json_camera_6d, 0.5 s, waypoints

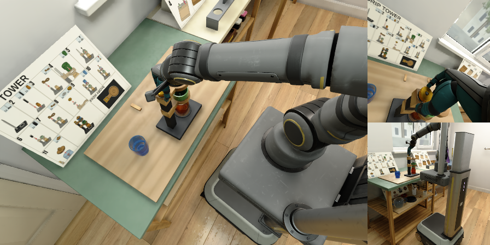R -60 -87 567, -4 51 86, -46 -77 43, 27, tips 12 12 105, 13 67 105, 5 36 62. Base. Camera 1486, -8 -43 -90
{"arm": {"position": [-0.060, -0.087, 0.567], "rotation": [-0.885, 0.379, -0.269, -0.463, -0.773, 0.433], "gripper": 0.027, "thumb": [0.012, 0.012, 0.105], "index": [0.013, 0.067, 0.105], "middle": [0.005, 0.036, 0.062]}, "base": [0.000, 0.000, 0.000]}

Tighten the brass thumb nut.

{"arm": {"position": [-0.059, -0.087, 0.569], "rotation": [-0.420, 0.461, -0.782, -0.893, -0.361, 0.267], "gripper": 0.027, "thumb": [0.012, 0.012, 0.105], "index": [0.013, 0.067, 0.105], "middle": [0.005, 0.037, 0.062]}, "base": [0.000, 0.000, 0.000]}
